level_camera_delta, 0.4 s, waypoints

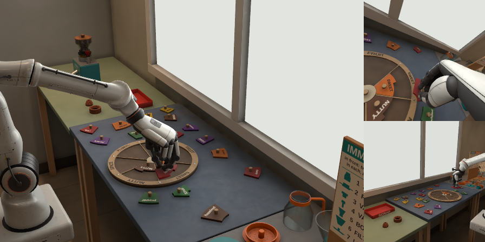R -78 826 1382, 0 100 -1, 99 0 -16, 3, tips 21 53 176, 34 78 178, 9 78 178, -15 60 82, -31 59 74. Base. Camera 1696, -1 43 90, 100 1 0

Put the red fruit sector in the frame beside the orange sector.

R499507569501449500497t501504498i500498499m500498499r500500500l501500500 B500500500
